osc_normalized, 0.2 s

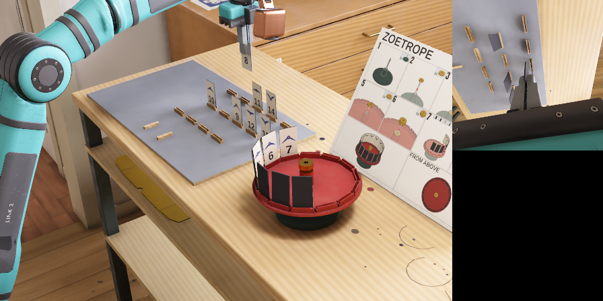R 829 243 174, 0 1 -100, 97 23 0, 1. Camera 178 -1332 888, 30 81 -51, 92 -39 -8

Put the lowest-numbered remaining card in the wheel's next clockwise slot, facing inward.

[-0.017, -0.338, 0.041, 0.040, 0.025, 0.170, 0.99]
